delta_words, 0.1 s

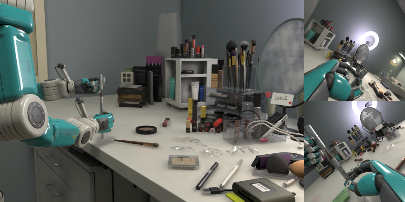R -144 197 923, -25 0 97, 97 0 25, 5, tips 10 22 82, 16 37 82, 5 38 83, -6 28 38, -14 27 34. L -145 100 929, 74 -7 -66, -66 10 -75, 1, tips 12 -21 72, 13 -35 73, 4 -29 44, -6 -28 39, -14 -27 35. Camera 1008, 0 16 99, 100 0 0

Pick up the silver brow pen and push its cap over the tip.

R right 0 tipaway 0 close 5t499508498i498496499m500497499r500500500l500500500 L down 1 near 2 close 1t500495498i501504497m500500500r500500500l500500500
